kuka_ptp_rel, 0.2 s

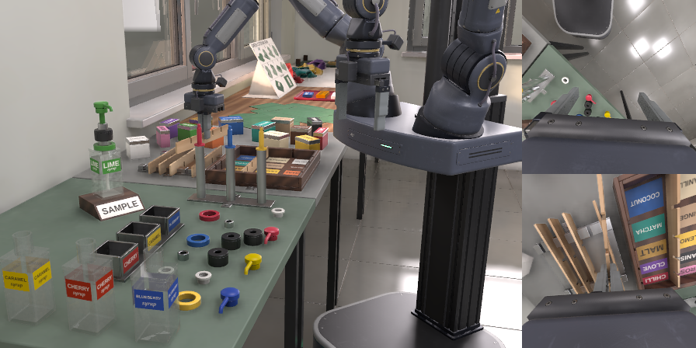R joints 25 39 -3 93 -24 41 -43, 460 -412 100, 0 0 -100, -54 84 0, 4. L joints -4 16 -2 109 -23 58 15, 409 237 259, 0 0 -100, 0 100 0, 110. Torso joints 530. Base. Camera 1135 1141 495, -46 -84 -29, -87 49 0

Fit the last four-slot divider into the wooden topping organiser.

R: PTP_REL {A1 -5.17, A2 -2.74, A3 -4.97, A4 5.92, A5 2.47, A6 -3.20, A7 16.52}
R: GRIP(0.0)
